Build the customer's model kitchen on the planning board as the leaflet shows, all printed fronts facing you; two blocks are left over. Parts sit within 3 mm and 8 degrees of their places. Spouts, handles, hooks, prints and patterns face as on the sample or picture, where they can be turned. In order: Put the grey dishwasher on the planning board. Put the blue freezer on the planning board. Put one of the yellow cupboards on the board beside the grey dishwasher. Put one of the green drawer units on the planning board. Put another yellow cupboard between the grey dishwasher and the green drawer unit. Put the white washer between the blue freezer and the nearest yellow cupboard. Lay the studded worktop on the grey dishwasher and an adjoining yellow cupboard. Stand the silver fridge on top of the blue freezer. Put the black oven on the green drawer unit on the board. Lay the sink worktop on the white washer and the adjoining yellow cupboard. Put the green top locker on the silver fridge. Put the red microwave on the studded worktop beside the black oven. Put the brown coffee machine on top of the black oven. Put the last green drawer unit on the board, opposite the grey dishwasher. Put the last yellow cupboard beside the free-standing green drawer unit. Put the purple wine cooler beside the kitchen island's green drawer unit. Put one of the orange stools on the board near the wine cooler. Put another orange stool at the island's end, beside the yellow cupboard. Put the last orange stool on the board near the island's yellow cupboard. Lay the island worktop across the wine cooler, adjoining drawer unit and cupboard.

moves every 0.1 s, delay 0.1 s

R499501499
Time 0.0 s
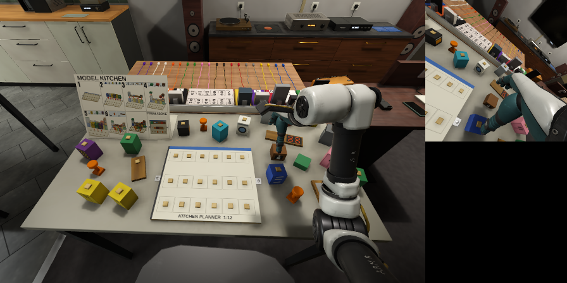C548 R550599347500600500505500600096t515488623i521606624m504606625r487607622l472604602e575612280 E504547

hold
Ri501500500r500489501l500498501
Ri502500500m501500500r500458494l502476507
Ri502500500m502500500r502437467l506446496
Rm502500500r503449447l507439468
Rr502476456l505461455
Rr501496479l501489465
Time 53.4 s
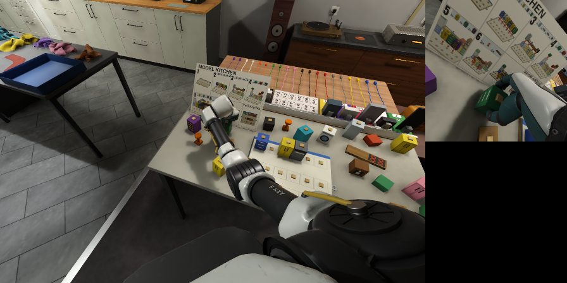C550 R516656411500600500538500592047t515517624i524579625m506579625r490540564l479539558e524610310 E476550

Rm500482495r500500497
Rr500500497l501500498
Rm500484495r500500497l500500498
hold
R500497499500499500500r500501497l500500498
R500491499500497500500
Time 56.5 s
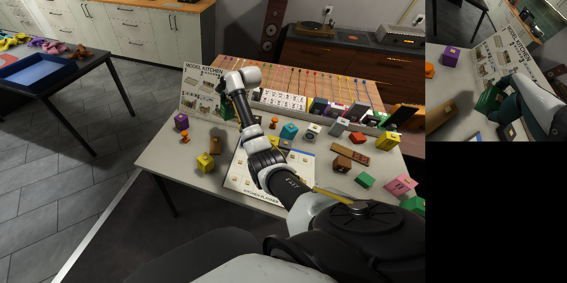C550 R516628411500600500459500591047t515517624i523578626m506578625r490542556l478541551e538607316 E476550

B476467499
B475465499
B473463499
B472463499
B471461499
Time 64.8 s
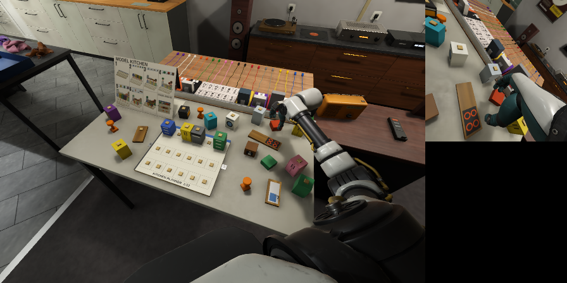C550 R576641402499600500487500599063t515508625i524585625m506586625r490540566l478539559e590601299 E476550

R552502512500526499500
R552503512500525499500
R547503512500522499500
R539503510500519499500
R527502507500514499500
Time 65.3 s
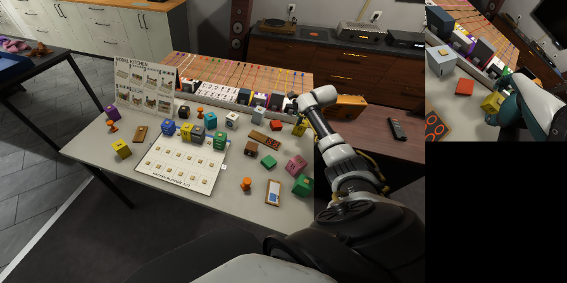C550 R605642409500600500534500594063t515508625i524585625m506586625r490540566l478539559e585597307 E476550

R516502503500509499500
R506501501
hold
R498500500501500500500
hold
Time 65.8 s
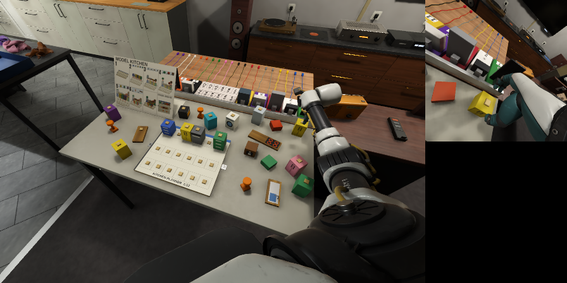C550 R611642411500600500544500590063t515508625i524585625m506586625r490540566l478539559e583596310 E476550

hold
R499500499
R499504499
R498510500
R498517500
R498523500
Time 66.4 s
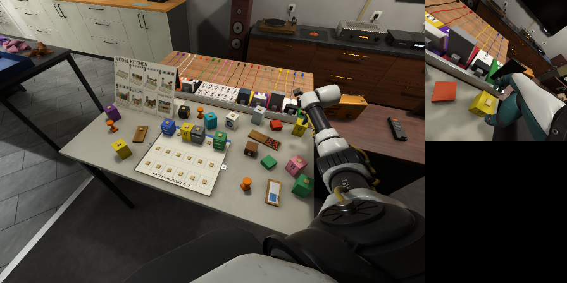C550 R611645411500600500544500590063t515508625i524585625m506586625r490540566l478539559e581597310 E476550

R499525499
R499523499
R499517499t500503500i500498500m500498500
R499511499t501513499i499493500m500493499r500501498l501500499
Rt500504500i500497500m500498500r500501500l501500500
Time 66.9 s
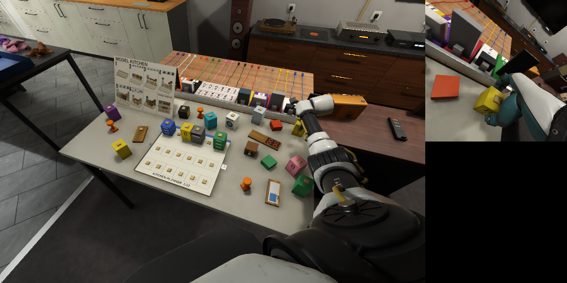C550 R611655411500600500544500590062t515508625i524585625m506585625r490540566l478539559e577598312 E476550

Rt501515499i499491500m500492499r500500498l501500499
R499500499t500496500i500501500m500501500r500500501l500500501
Rt500498500i501500500m500495500
Rt500510498i500494499r499500500l499500500
Rt501524495i499487498m500489498r500500497l500500497
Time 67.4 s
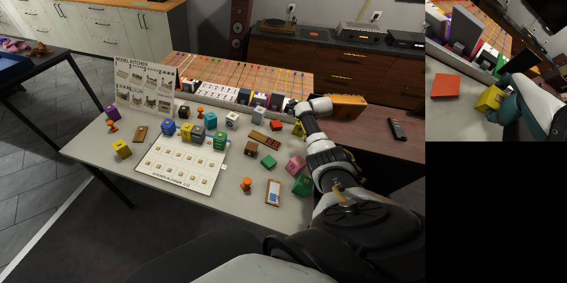C550 R611656411500600500544500590051t515514624i524580625m506579625r490540566l479539559e577598312 E476550

Rt502534491i498483497m500486496
Rm500485496r500500497l501501497
Rt503532491i499482497m499483495r500500497l501501498
Rl501501498
Rr500500497l500501498
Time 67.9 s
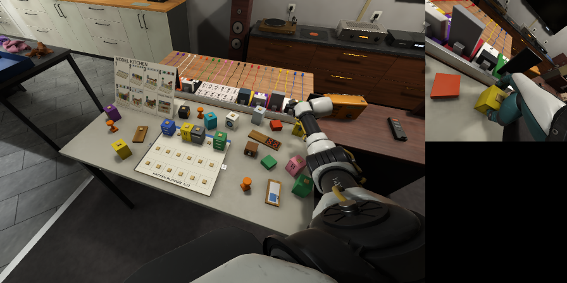C550 R611656411500600500544500590045t515518624i524578625m506578625r490540561l479540555e577598312 E476550

hold
R499499499t503533491i498483497r500501497l500500498
R498493499
R496485499l500501498
R490471498500499500500r499501499
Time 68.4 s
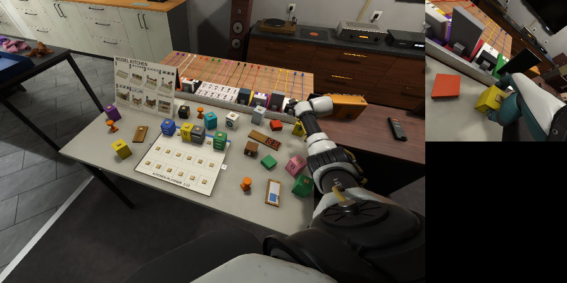C550 R610654411500600500544500590045t515518624i524578625m506578625r490541557l479541552e577598312 E476550

R483459496
R475452493500498500500
R469452489500498500500r500501499
R463459483499497500500
R458468477499497500500
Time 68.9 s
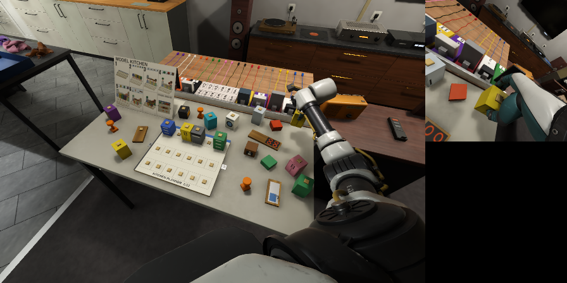C550 R600633408500600501542499591045t515518624i524578625m506578625r490542556l478542551e587597305 E476550

R455481470499497500500
R454492465
R455498462500498501500
R455500460500497501500
R456501458
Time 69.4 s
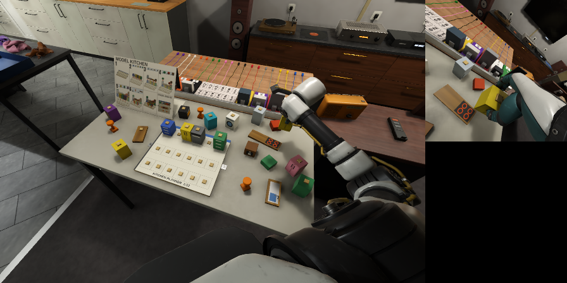C550 R576626389501600501537499593045t515518624i524578625m506578625r490542556l478542551e599595293 E476550

R457501456499498501500
R459501457499498501500
R462501459499498500500
R470502468
R479501478499499500500
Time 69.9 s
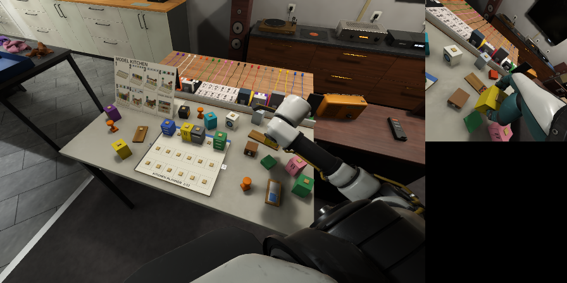C550 R559626370500600501535499594045t515518624i524578625m506578625r490542556l478542551e600599286 E476550

R488501490
hold
hold
hold
hold
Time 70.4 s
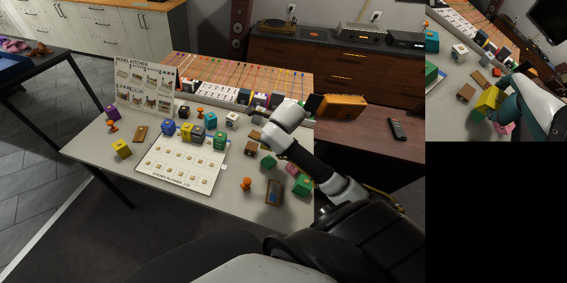C550 R556626366500600500534500594045t515518624i524578625m506578625r490542556l478542551e595606283 E476550

R498501500
B501501500
B505505500
B513512501
B523522501
B532530501
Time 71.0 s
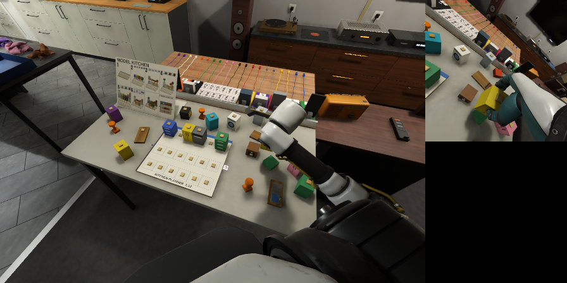C550 R555626366500600500534500594045t515518624i524578625m506578625r490542556l478542551e592606283 E476550

B540538501
B545542502
B547544502
B547544502
B545543502
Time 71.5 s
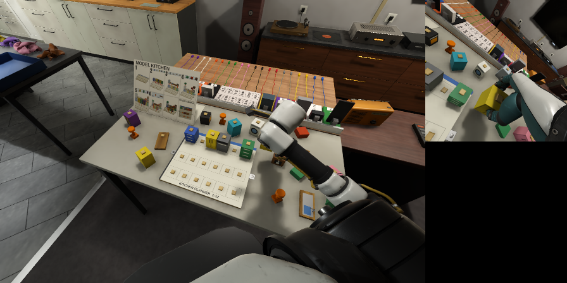C550 R556626365500600500534500594045t515518624i524578625m506578625r490542556l478542551e599606281 E476550

B541539502
B536533502
B528526501
B518517501
B508508500
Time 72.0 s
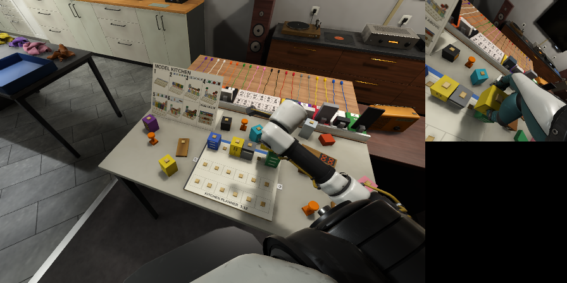C550 R557627365501600499534500594045t515518624i524578625m506578625r490542556l478542551e598605281 E476550

hold
hold
hold
hold
hold
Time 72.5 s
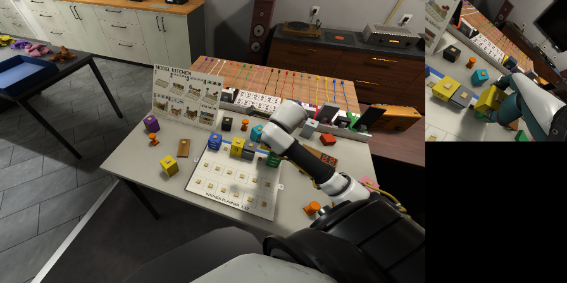C550 R556626366500600500534500594045t515518624i524578625m506578625r490542556l478542551e595605283 E476550

hold
hold
hold
hold
hold
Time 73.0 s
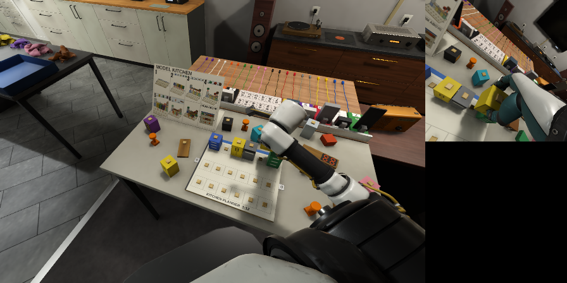C550 R556626365500600500534500594045t515518624i524578625m506578625r490542556l478542551e596606283 E476550

R496502501
R494503502501499501500
R495504503
R497505502
R497516501
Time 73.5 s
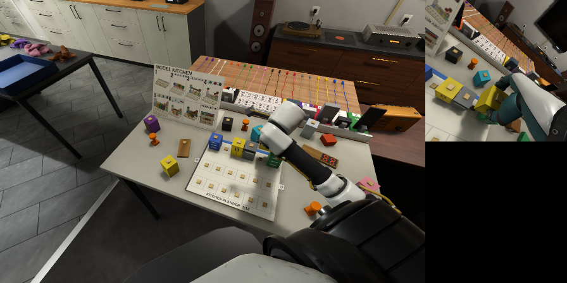C550 R555628366499600500533500594045t515518624i524578625m506578625r490542556l478542551e594608282 E476550

R497527501
R498533500
R498532500
R499531500
R499529500
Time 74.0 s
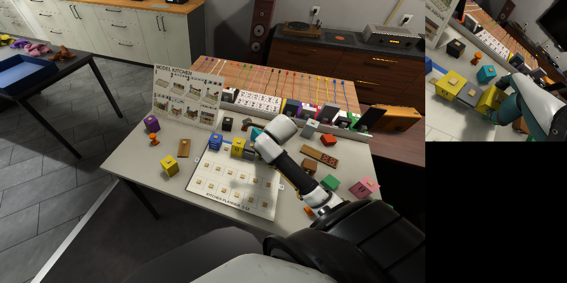C550 R554641366499600500533500594045t515518624i524578625m506578625r490542556l478542551e587616276 E476550

R499525500
R499521500
R498515500
R498510500
R499508500
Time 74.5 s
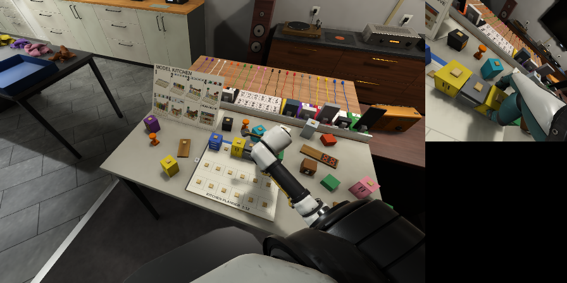C550 R554651366499600500533500594045t515518624i524578625m506578625r490542556l478542551e581620271 E476550

R499506500
R499504500
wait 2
Rt502517497i499491499m500492498
R498502500t500501500i500499500m500499500
R498501500t500498500i500502500m500502500
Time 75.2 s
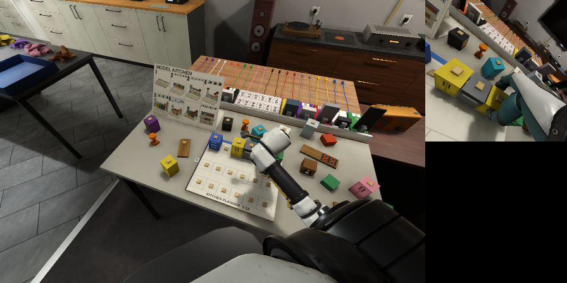C550 R555653367499600501533500594046t515517624i523578625m506578625r490542556l478542551e580621271 E476550

R498500500t500496500i500504500m500504500
R498494500t500490500i500508500m500508500r500499502l500499501
R499486501t500491500i500508500m500508500r500497503l501498505
R501475503t500496500i500502500m500502500r500498506l500499503
R504469506500501500500t500499500i500499500m501500500r500499504l501498503
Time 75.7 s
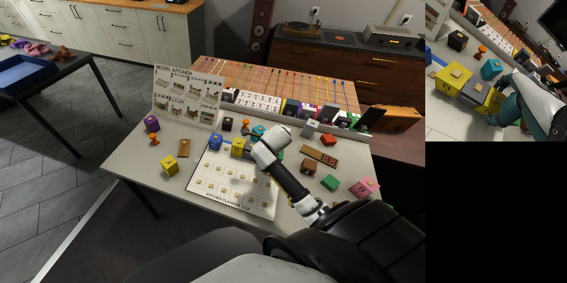C550 R555649367499600501533500594065t514507624i524587625m506587625r490540559l478540554e581620272 E476550

R511473513500503500500i500499500r500500503l501498503
R520483522499506500500t501500500r500500502
R529494532499508499500r500500502l500500502
R535501539500509499500r500500502l500500502
R539505542500510500500r500500502
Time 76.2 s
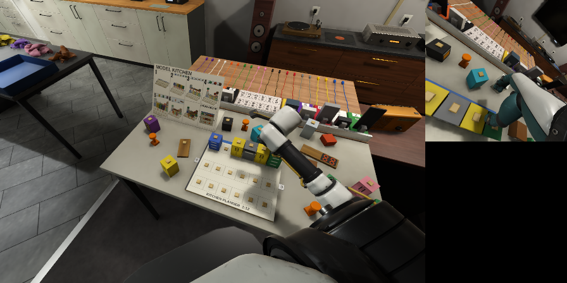C550 R564639377499600500541500591063t515507624i524586625m507586625r490540564l479539558e589611283 E476550

R539506541500511500500r500500502
R536506538500510499500l500501501
R530506533501508499500
R522505524501506499500
R513504515501504499500
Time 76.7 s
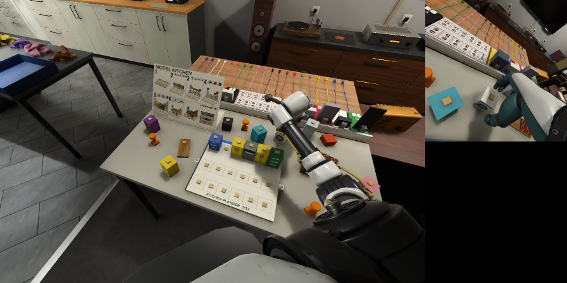C550 R582642396499600499556501583063t515507624i524586625m507586625r490540566l478539560e584608296 E476550

R505503506
R501501502
hold
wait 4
R498501500
hold
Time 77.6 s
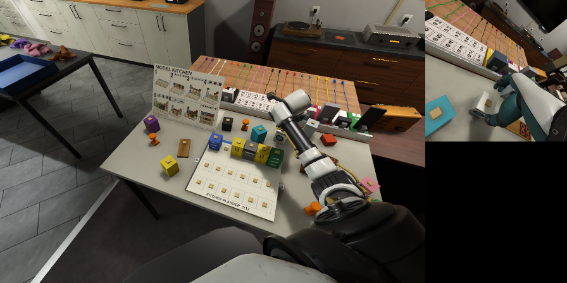C550 R585642399500600500558500582063t515507624i524586625m507586625r490540566l478539560e581608299 E476550

hold
hold
R500507499
R500514499500501500500
R500522499
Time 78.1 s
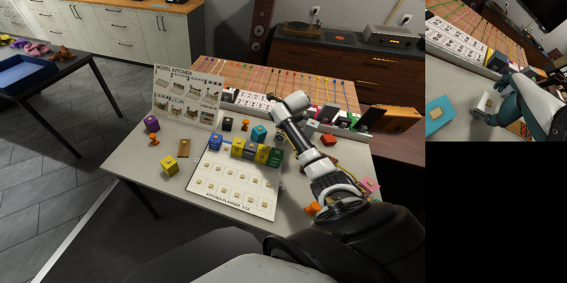C550 R585644399500600500558500582063t515507624i524586625m507586625r490540566l478539560e581608299 E476550

R499524499
R499524499
R499521500t500504500i500496500m500496500
R499514500t500508500r500501499l500500499
R499507500t500504500r500501500l501500500
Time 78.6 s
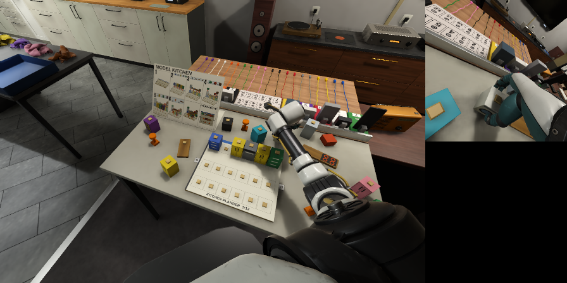C550 R585655399500600500558500581057t515511624i524583625m507583625r490540566l478539560e576612298 E476550

Rt500510500i500495500m500495500r500500499l501500499
Rt500499500i500499500m500499500r500500501l500500501
Ri500501500
Rt500504500i500497500m500497500
Rt501519497i499490499m499491498r500500498l500500498
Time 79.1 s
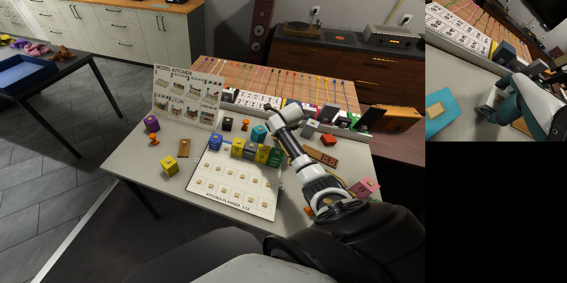C550 R585656399500600500558500581052t515514625i524581625m507580625r490540566l478539560e576612298 E476550

Rt502531493i499484498m499485497r500500497l501500497
Rt502532491i499484497m499485496
Rt502532491i499482497m500483496r500500497l501501497
Rt502532491r500500497
Rl500500498
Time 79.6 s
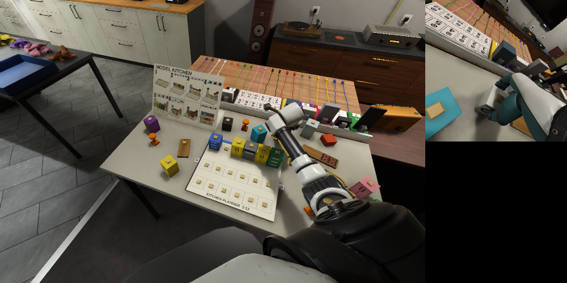C550 R585656399500600500558500581045t515518624i524578625m506578625r490540562l479540556e576612298 E476550

Rm499483495r500500497l500500498
hold
Rt503533490r500501497l500501498
R500494499
R499486499r500501498l500501498
R496471499
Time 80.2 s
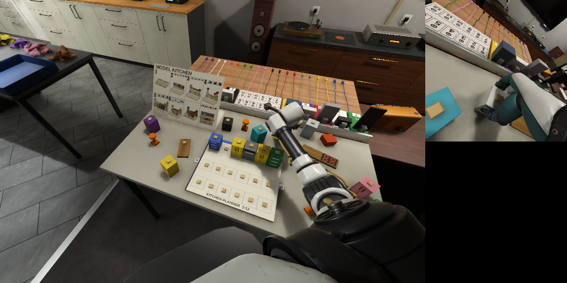C550 R585653399500600500558500581045t515518624i524578625m506578625r490541558l478541553e577611297 E476550

R491460498
R482453496500498500500r499501499l500501499
R471453493499496500500
R460459490499495500500
R453470488500495500500
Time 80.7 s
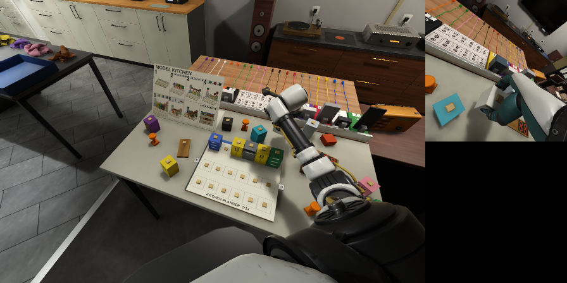C550 R574632396500600500555500583045t515518624i524578625m506578625r490542556l478542551e578609300 E476550

R447482487500494500500
R443491487500494500500
R442498486499493500500
R441500485499493500500
R442500485500493500500
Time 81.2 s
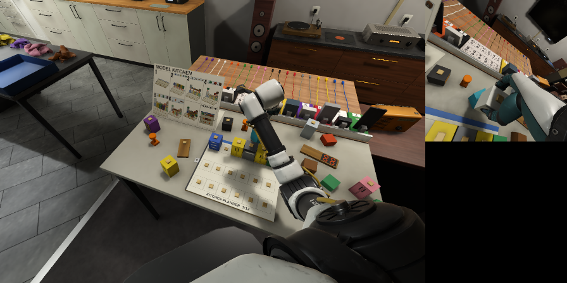C550 R550627389500600500547500588045t515518624i524578625m506578625r490542556l478542551e562616300 E476550

R443501486500494500500
R444501486500494500500
R447501486500494500500
R456504488500495500500
R468508491500496500500
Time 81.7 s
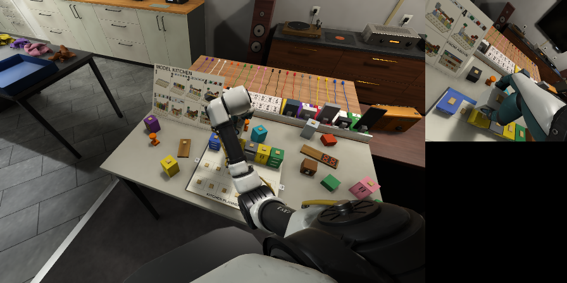C550 R523627382500600500537500593045t515518624i524578625m506578625r490542556l478542551e533623295 E476550

R481511495
R491511497
hold
hold
hold
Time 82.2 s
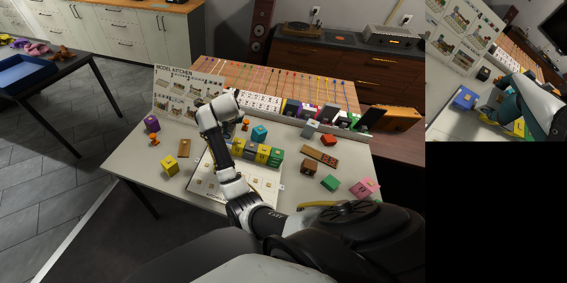C550 R516631380500600500534500594045t515518624i524578625m506578625r490542556l478542551e524623290 E476550

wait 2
R499503499
R500507498500499500500
R500519498
R500529499
R499534499
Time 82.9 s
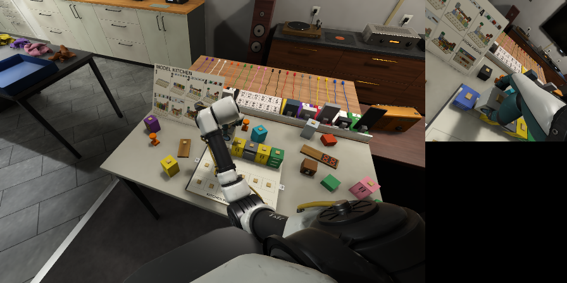C550 R516636380500600500534500594045t515518624i524578625m506578625r490542556l478542551e525624289 E476550

R499532499
R499529499
R499525499
R499517499
R499511499
